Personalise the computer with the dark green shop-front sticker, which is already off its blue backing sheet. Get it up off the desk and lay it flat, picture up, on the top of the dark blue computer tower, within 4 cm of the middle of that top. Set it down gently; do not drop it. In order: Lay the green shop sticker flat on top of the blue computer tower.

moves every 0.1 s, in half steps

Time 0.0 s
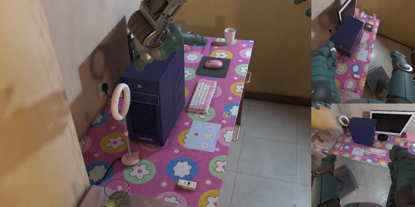C537 R645659620418557500505507600202t500381732i537616735m500616735r463616735e742523553 L500658535517562577597477497202t500620732i537383734m500383734r463383734e554522438

R503496497 L503496497t500499500i500501500m500501500r500501500
L508508509497500503500t500494500i500506500m500506500r500506500
L516528526493502507500t500488500i500512500m500512500r500512500
R503498500 L526550547487504510500t500489500i500512500m500512500r500512500
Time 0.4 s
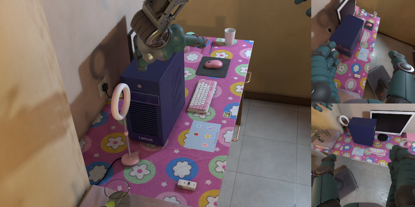C537 R645659620418557500505507600202t500381732i537616735m500616735r463616735e742523553 L502663539516565574598480497189t500610732i537393735m500393735r463393735e553522439

L532566560483504514500t500491500i500511500m500511500r500511500
L541574566480504516500t500493500i500511500m500511500r500511500
L546572566480504516500t500494500i500504500m500504500r500504500
L549570566480504516500t500494500i500504500m500504500r500504500
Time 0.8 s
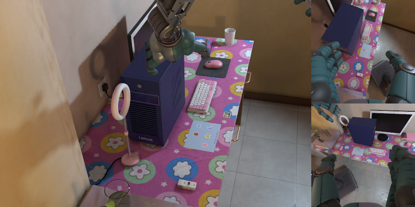C537 R645659620418557500505507600202t500381732i537616735m500616735r463616735e742523553 L510680553512576564599489495170t500602733i537403735m500403735r463403735e549526447

L551568565480504516500t500495500i500499500m500499500r500499500
L552568564483504517500t500497501i500505500m500505500r500505500
L555568564483504517500t500501499i500502500m500502500r500502500
L555564561483504517500t500497499i500503500m500503500r500503500
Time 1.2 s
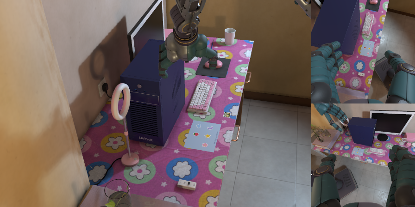C537 R645659620418557500505507600202t500381732i537616735m500616735r463616735e742523553 L520696567505585553600499492164t500599733i537406735m500406735r463406735e544530462

L554556557485506517500t500490501i500504501m500504501r500504501
L553552549485506517500t500498500i500501500m500501500r500501500
L553554547485506517500t500496500i500503500m500503500r500502500
L554554548485504517500t500503499i500499499m500499499r500499499
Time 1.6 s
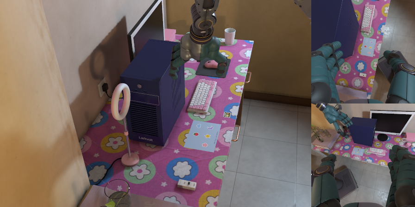C537 R645659620418557500505507600202t500381732i537616735m500616735r463616735e742523553 L531709578498590544599508487156t500593733i537409735m500409735r463409735e546534482

L558558552487504518500t500502499
L564562555485506522500e560532639
L568566554484508524500i500499500m500499500e576540646
L571566554485506525500e590546646
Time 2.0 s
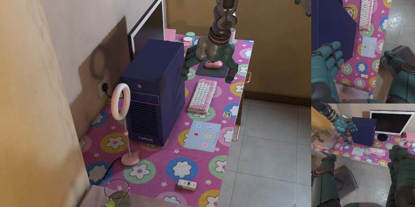C537 R645659620418557500505507600202t500381732i537616735m500616735r463616735e742523553 L544724590487593534596520481160t500595732i537407734m500407734r463408734e557541509

L572566553487506527500e598554641
L572568553488506528500e608564634
L569570550489506529500e617574626
L569572550492506530500e624584616
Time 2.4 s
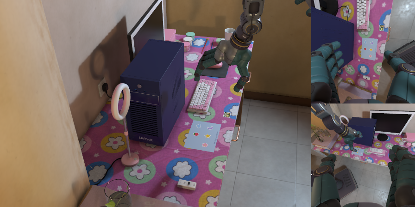C537 R645659620418557500505507600202t500381732i537616735m500616735r463616735e742523553 L558740601470592526590536475160t500595732i537407734m500407734r463407734e579553537

L568572548494506531500e625594605
L565576548495506530500
L561578547498504530500e597618579
L554582545499502528500
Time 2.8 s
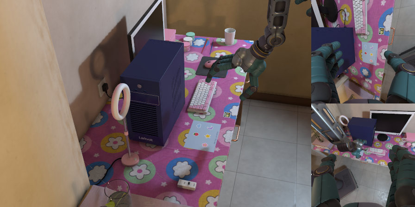C537 R646659620418557500505507600202t500381732i537616735m500616735r463616735e742523553 L571757612451584523579553471160t500595732i537407734m500407734r463407734e604574557

L544584546502500526500e576632554
L536588549505500523500e539646543
L521586546505498520500e511646531
R496496496 L509578544507496516500
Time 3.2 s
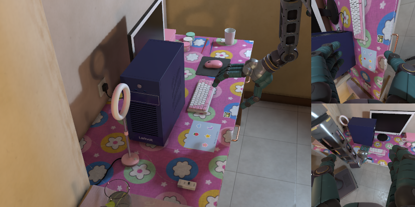C537 R645659620418557500505507600202t500381732i537616735m500616735r463616735e742523552 L577775622437575520570567473160t500595732i537407734m500407734r463407734e614603566

L498562541508496509500
L489546535508498506500
L487528524
L493512510506502500500
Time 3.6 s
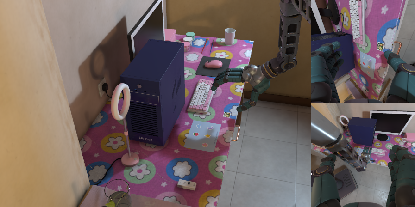C537 R645659620418557500505507600202t500381732i537616735m500616735r463616735e742523552 L575785629432571520567571477160t500595732i537407734m500407734r463407734e618621568

hold
hold
hold
hold
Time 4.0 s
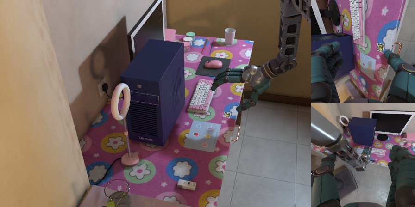C537 R645659620418557500505507600202t500381732i537616735m500616735r463616735e742523553 L575785629432570522567571478160t500595732i537407734m500407734r463407734e618621568

hold
L499494496
hold
hold
L497498497
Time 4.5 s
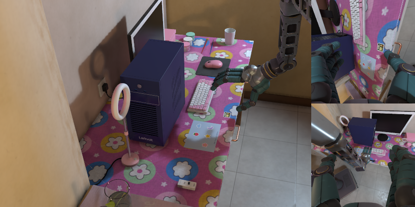C537 R645659620418557500505507600202t500381732i537616735m500616735r463616735e742523553 L575784629433571522567571478160t500595732i537407734m500407734r463407734e618621568

hold
L496498498
L484510498
L469524499500498500500
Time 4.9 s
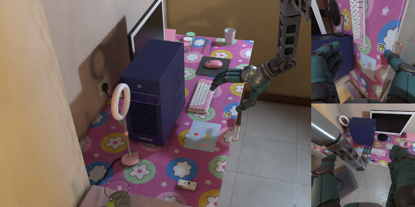C537 R645659620418557500505507600202t500381732i537616735m500616735r463616735e742523553 L573785629433571522567571478160t500595732i537407734m500407734r463407734e617622568

L467530501
L477526502
L487522501501500499500
L490518501
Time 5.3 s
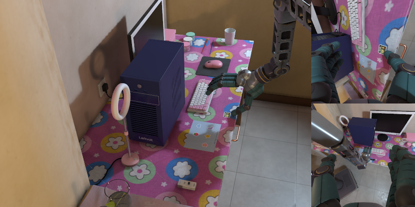C537 R645659620418557500505507600202t500381732i537616735m500616735r463616735e742523552 L568792630432571520567571479159t500595732i537407734m500407734r463407734e614629567

L489516500
L483518500
L473518504t500505500
L466516505t500506500
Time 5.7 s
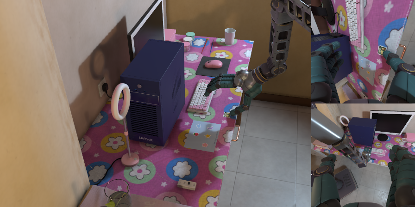C537 R646659620418557500505507600202t500381732i537616735m500616735r463616735e742523553 L567793631435573521570568478155t500590732i537407734m500407734r463407734e611629567

R497498500 L466514502t500508500
L466514502t500509500
L470516501t500508500
Lt500507500
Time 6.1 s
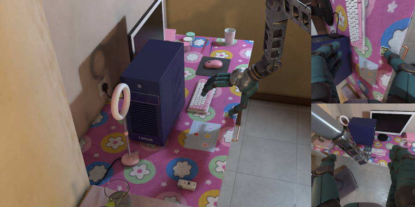C537 R646659620418557500505507600202t500381732i537616735m500616735r463616735e742523553 L564793632438576520572565477160t500595732i537407734m500407734r463407734e606627567

hold
hold
L479520498
L475520499507498521500t500504500
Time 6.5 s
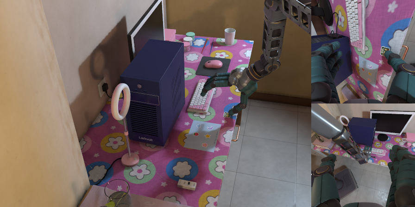C537 R646659620418557500505507600202t500381732i537616735m500616735r463616735e742523553 L563793632439577520573564476161t500597731i537407734m500407734r463407734e605627566

L470520501
L467522501t500502501
L466524502
L466524502508498526500t500499502
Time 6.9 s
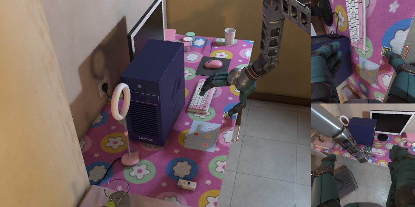C537 R646659620418557500505507600202t500381732i537616735m500616735r463616735e742523553 L562793633440578520574563476165t500601731i537407734m500407734r463407734e603626566

L467524501t500497502
Lt500495502
Lt500493502
L472526499t500491503
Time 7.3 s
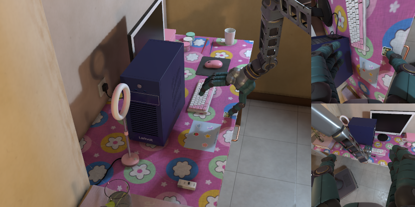C537 R646659620418557500505507600202t500381732i537616735m500616735r463616735e742523553 L562793633441578520574562475166t500602731i537407734m500407734r463407734e602626566

Lt500490503
L467524501509496530500t500489503
L463522502511496531500t500488503
L460520502510496534500t500487503
L459520503512496536500t500486503
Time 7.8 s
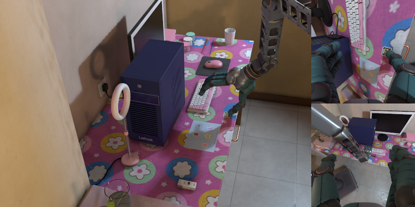C537 R646659620418557500505507600202t500381732i537616735m500616735r463616735e742523553 L562792633440578520574563475167t500603731i537407734m500407734r463407734e602626566

Lt500483504
Lt500482504
Lt500480504
Lt500479504
L458522502t500477504
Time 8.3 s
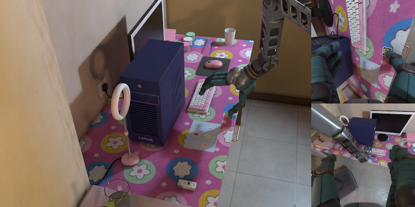C537 R646659620418557500505507600202t500381732i537616735m500616735r463616735e742523553 L562792633440578520573563475167t500603731i537407734m500407734r463407734e603626566

L455520502513496534500t500476504
L453520503t500475504
L449518504513496537500t500473504
L448518506t500472504
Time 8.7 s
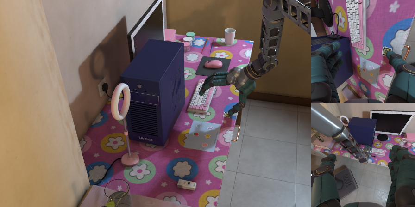C537 R646659620418557500505507600202t500381732i537616735m500616735r463616735e742523553 L562792633440577520573563475167t500603730i537407734m500407734r463407734e603626566

Lt500470504
Lt500469504
Lt500467504
Lt500466504
L449518504t500465504
L463518499t500464504
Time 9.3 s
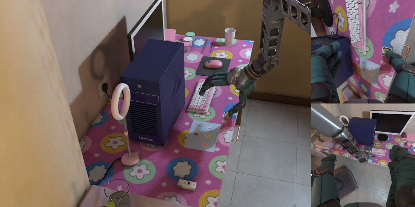C537 R646659620418557500505507600202t500381732i537616735m500616735r463616735e742523553 L562793633440578520573563475166t500602731i537407734m500407734r463407734e603626566

L480516494t500463504
L492514491t500464504
L495510491
L496506493t500473502
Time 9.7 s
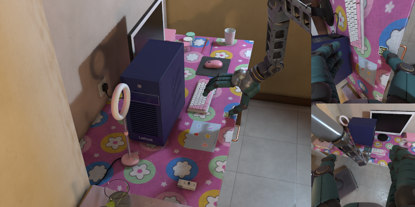C537 R645659620418557500505507600202t500381732i537616735m500616735r463616735e742523553 L567794631436574521571567477152t500587734i537407734m500407734r463407734e609628567

L496502493509498527500t500478501
L494496494t500483500
L494490494t500487500
L493488496t500490500
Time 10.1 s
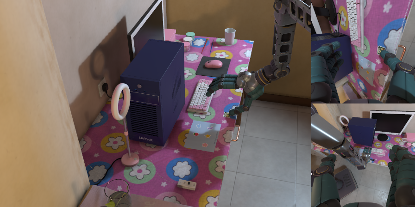C537 R645659620418557500505507600202t500381732i537616735m500616735r463616735e742523553 L569794630432570522567572479145t500581734i537407734m500407734r463407734e615631567

R497496494 L489486497t500494500
L487488498t500499500
R497498497 L493492498t500511499
Lt500517498
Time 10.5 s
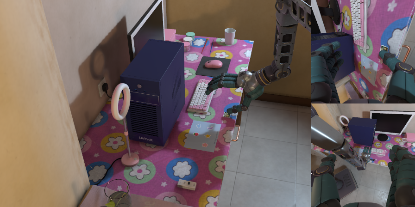C537 R645659620418557500505507600202t500381732i537616735m500616735r463616735e742523553 L567792630429567522564575480143t500579734i537407734m500407734r463407734e617632567

L503492497t500516498
hold
Lt500506499
hold
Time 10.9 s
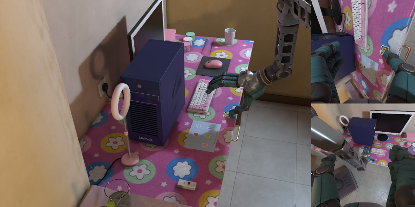C537 R646659620418557500505507600202t500381732i537616735m500616735r463616735e742523553 L568791630428566523563575480158t500594732i537407734m500407734r463407734e618632567

hold
Lt500501500
R499496496 L499498496
hold
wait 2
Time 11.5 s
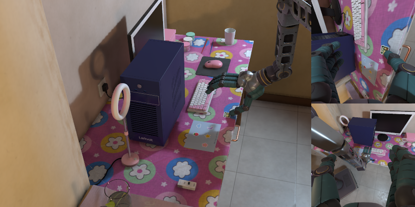C537 R645659620418557500505507600202t500381732i537616735m500616735r463616735e742523553 L568791630428566523563576480160t500595732i537407734m500407734r463407734e618632567

L500492497
L502488496
L502486496
L502488496
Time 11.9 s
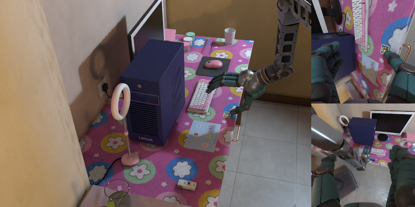C537 R645659620418557500505507600202t500381732i537616735m500616735r463616735e742523553 L568789630428566523563575480160t500596732i537407734m500407734r463407734e618630567

L499488499
L499490499
L499492499
L500492497
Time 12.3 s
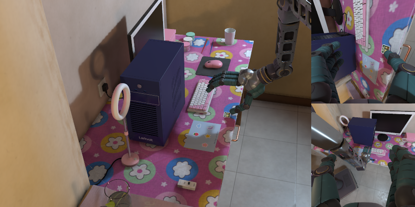C537 R645659620418557500505507600202t500381732i537616735m500616735r463616735e742523553 L568788630428566523563575480160t500596732i537407734m500407734r463407734e618629567

hold
L500492497
L499492496
L499492496
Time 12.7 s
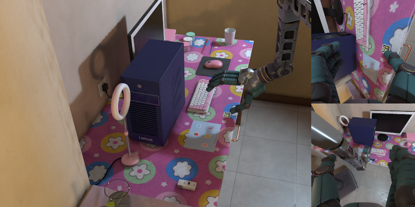C537 R645659620418557500505507600202t500381732i537616735m500616735r463616735e742523553 L568787630428566523563575480160t500596732i537407734m500407734r463407734e618628567

L500492497
L499492499
L499492499
L499492499e506504500
